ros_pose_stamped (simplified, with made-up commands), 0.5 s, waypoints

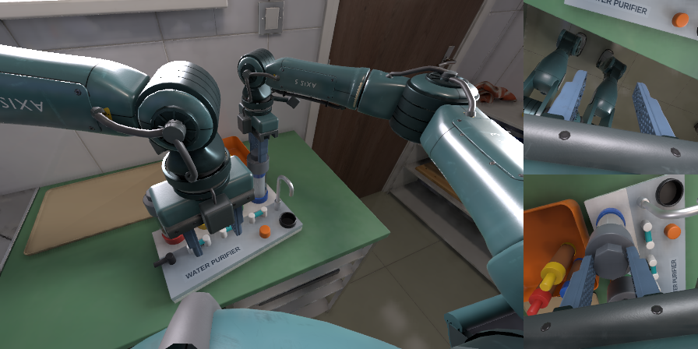R 560 -126 1007, 0 0 -100, -97 -25 0, 37. L 302 0 1064, 1 0 -100, 31 -95 1, 54. Base. Camera 110 -21 1361, 71 -18 -68, -25 -97 0
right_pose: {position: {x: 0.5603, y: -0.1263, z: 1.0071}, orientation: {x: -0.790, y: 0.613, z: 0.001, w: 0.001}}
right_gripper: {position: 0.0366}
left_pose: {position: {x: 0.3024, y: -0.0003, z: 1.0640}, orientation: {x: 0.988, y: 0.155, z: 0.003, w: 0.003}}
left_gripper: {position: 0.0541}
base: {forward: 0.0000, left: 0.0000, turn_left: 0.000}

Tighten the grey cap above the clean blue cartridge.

right_pose: {position: {x: 0.5599, y: -0.1266, z: 1.0077}, orientation: {x: -0.397, y: 0.918, z: 0.001, w: 0.002}}
right_gripper: {position: 0.0000}
base: {forward: -0.0005, left: -0.0003, turn_left: 0.000}
